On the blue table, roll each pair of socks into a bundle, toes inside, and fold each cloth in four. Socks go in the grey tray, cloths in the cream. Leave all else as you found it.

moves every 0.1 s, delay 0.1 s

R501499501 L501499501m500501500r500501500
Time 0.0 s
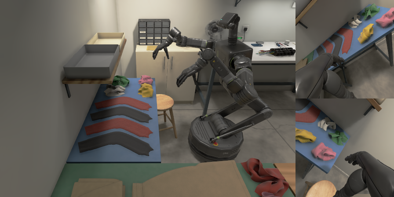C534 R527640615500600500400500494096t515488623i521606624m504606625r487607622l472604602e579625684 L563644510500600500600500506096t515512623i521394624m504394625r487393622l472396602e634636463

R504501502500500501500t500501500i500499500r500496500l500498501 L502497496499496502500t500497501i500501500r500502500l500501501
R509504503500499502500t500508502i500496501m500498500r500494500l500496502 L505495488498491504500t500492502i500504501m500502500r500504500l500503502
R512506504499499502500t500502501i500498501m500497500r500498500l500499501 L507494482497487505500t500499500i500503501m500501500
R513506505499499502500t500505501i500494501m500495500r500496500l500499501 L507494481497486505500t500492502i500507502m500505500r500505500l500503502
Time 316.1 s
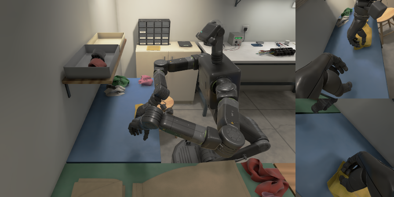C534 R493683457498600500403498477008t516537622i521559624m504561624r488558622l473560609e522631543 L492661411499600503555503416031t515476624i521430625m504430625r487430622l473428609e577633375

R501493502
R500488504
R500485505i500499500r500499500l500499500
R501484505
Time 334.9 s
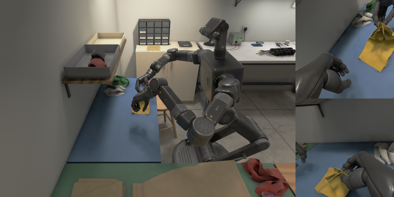C534 R489662519502562422401494492001t516542622i521558625m504558624r487555622l473556609e553637627 L490659464497600501590503457015t515468625i521438625m504438626r487438621l472436609e555633390

R500476500500501501500e505485496 L500476500e502483505
R501481500e505486496 L501480500e503484504
R501481500e505485496 L501481500e504483504
R501478500e505483496 L501479500e504481504
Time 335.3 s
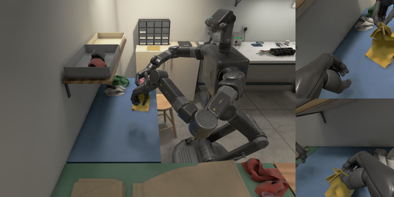C534 R489652519501562422401493493001t516542622i521558625m504558624r487555622l473556609e556630625 L490648464497600501590503457015t515468625i521438625m504438626r487438621l472436609e556626392

R501476500e504483496 L501477500e503481504
R501479500e504484496 L501479500e502482504
R500480500e504484496 L500479500e502482504
R500479500e504484496 L500479500e502482504
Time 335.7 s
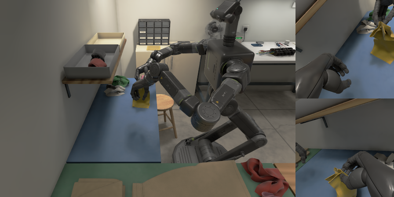C534 R489643519501562422401493493001t516542622i521558625m504558624r487555622l473556609e558623624 L490639464498600501590503457015t515468625i521438625m504438626r487438621l472436609e558618393

R501478501500500499500e504484497 L501479500e502482504
R501480500e503485497 L501480500e502483503
R501480500e503486497 L501480500e501483504
R501482500e503487497 L501481501e501484504
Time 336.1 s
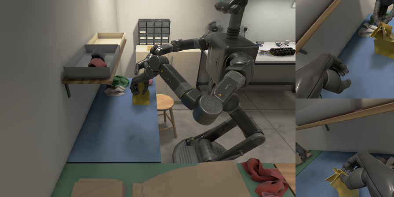C534 R489634519502562422400494492001t516542622i521558625m504558624r487555622l473556609e559616622 L489631464497600501590503457015t515468625i521438625m504438626r487438621l472436609e559610395

R501482500e503487497 L501481501e501484504
R501481500e503487496 L501481500e501485504
R501480500e503488496 L501480500500500500500e501485504
R500481500e503490495 L501482500e501485504
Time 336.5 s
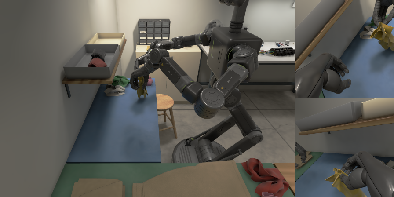C534 R489626519502562422400494492001t516542622i521558625m504558624r487555622l473556609e561610621 L489623464497600501590503457015t515468625i521438625m504438626r487438621l472436609e559603396

R501487500e504493495 L501487500e502488503
R501492501e504499496 L501492500e501495503
R501497500e502504497 L501497500e499501503
Re500504498 Le499503502
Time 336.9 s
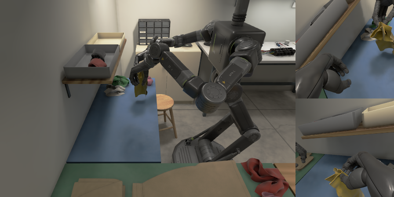C534 R489621519502562422400494492001t516542622i521558625m504558624r487555622l473556609e562607619 L489617464498600501590502457015t515468625i521438625m504438626r487438621l472436609e560598397

L501498500500500500500
L501497500
hold
hold
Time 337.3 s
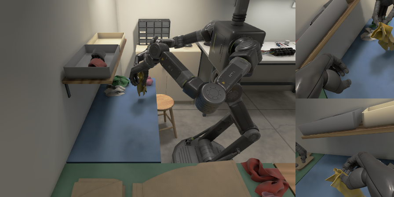C534 R489621519502562422400494492001t516542622i521558625m504558624r487555622l473556609e563608618 L489617464498600501590502457015t515468625i521438625m504438626r487438621l472436609e560599398

hold
hold
hold
hold
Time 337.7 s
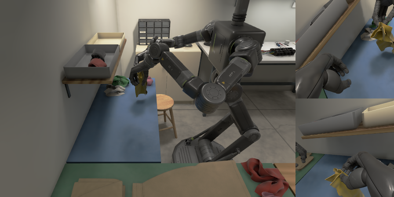C534 R489621519502562422400494492001t516542622i521558625m504558624r487555622l473556609e563608618 L489617464498600501590502457015t515468625i521438625m504438626r487438621l472436609e560599398

hold
hold
hold
hold
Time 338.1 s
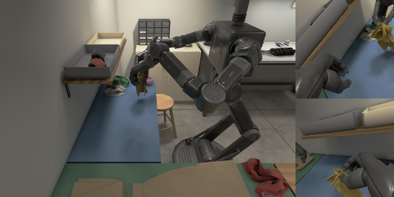C534 R489621519502562422400494492001t516542622i521558625m504558624r487555622l473556609e563608618 L489617464498600501590502457015t515468625i521438625m504438626r487438621l472436609e560599398

hold
hold
hold
hold
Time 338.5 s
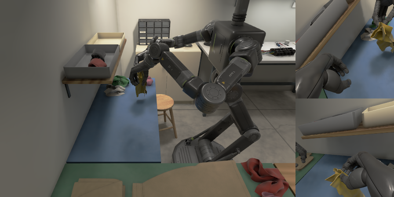C534 R489621519502562422400494493001t516542622i521558625m504558624r487555622l473556609e563608618 L489617464498600501590502457015t515468625i521438625m504438626r487438621l472436609e560599398

hold
hold
hold
hold
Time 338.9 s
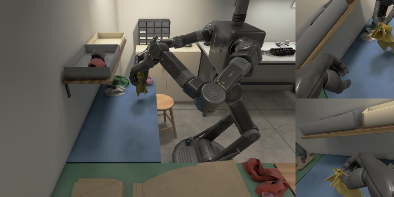C534 R489621519502562422400494493001t516542622i521558625m504558624r487555622l473556609e563608618 L489617464498600501590502457015t515468625i521438625m504438626r487438621l472436609e560599398

hold
hold
hold
hold
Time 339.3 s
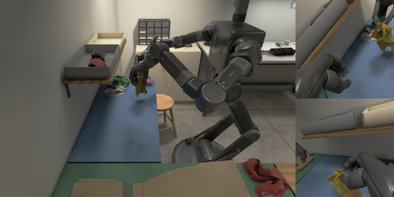C534 R489621519502562422400494492001t516542622i521558625m504558624r487555622l473556609e563608618 L489617464498600501590502457015t515468625i521438625m504438626r487438621l472436609e560599398

hold
hold
hold
hold
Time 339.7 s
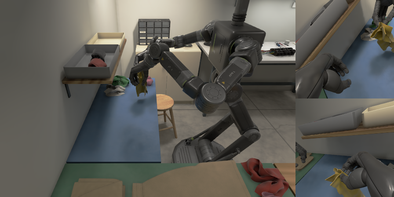C534 R489621519502562422400494492001t516542622i521558625m504558624r487555622l473556609e563608618 L489617464498600501590502457015t515468625i521438625m504438626r487438621l472436609e560599398

hold
hold
hold
hold
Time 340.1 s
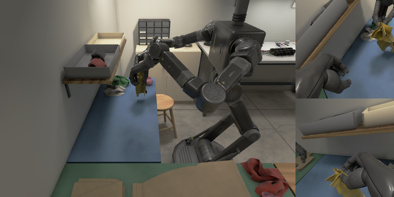C534 R489621519502562422400494492001t516542622i521558625m504558624r487555622l473556609e563608618 L489617464498600501590502457015t515468625i521438625m504438626r487438621l472436609e560599398

hold
hold
hold
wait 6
R501482504
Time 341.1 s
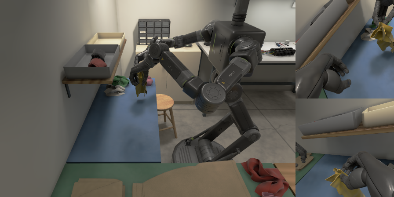C534 R489621519502562422400494492001t516542622i521558625m504558624r487555622l473556609e563608618 L489617464498600501590502457015t515468625i521438625m504438626r487438621l472436609e560599398

R500465507500500501500
R499458509501500502500
R500460508501500502500
R500459508501501502500
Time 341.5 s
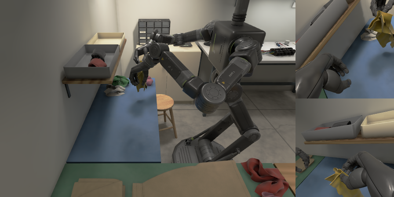C534 R489610522501563422401493493001t516542622i521558625m504558624r487555622l473556609e561603620 L489617464498600501590502457015t515468625i521438625m504438626r487438621l472436609e560599398

R500460508501501502500
R500460508
R500460508501500502500
R500459508
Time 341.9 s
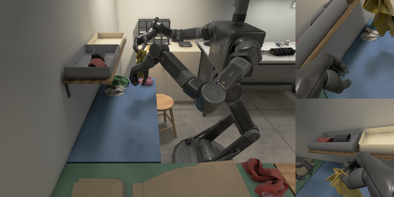C534 R488592525499564423401490494001t516542622i521558625m504558624r487555622l473556609e559596621 L489617464498600501590502457015t515468625i521438625m504438626r487438621l472436609e560599398

R500459508501500502500
R500460507501501502500e494479500
R500460508500501502500
R500460508500500502500
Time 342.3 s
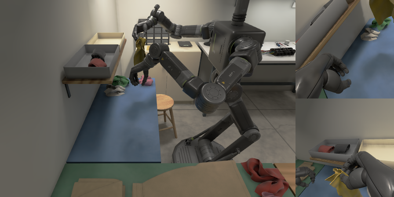C534 R487575529496565424401487494001t516543622i521558625m504558624r487555622l473556609e556588621 L489617464498600501590502457015t515468625i521438625m504438626r487438621l472436609e560599398

R499460508501500502500
R495458507502501503500
R491457507502501503500
R489457506502500503500
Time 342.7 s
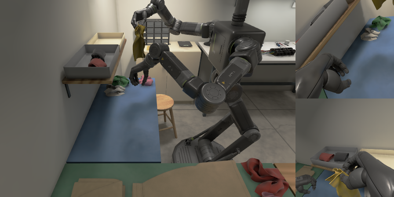C534 R486558532494566425401484495001t516543622i521558625m504558624r487555622l473556609e553579619 L489617464498600501590502457015t515468625i521438625m504438626r487438621l472436609e560599398

R489456506502500504500
R489456507502501504500
R488458507501501504500
R481470504501501504500e493479486
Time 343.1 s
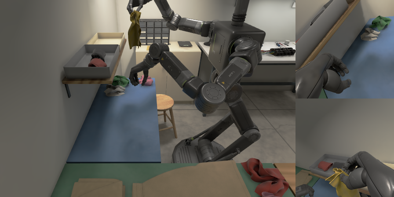C534 R480540535490568427402480494001t516543622i521558625m504558624r487555622l473556609e548568613 L489617464498600501590502457015t515468625i521438625m504438626r487438621l472436609e560599398

R472482502500501504500
R467488501500502504500
R467490501500502504500
R469494500500502503500
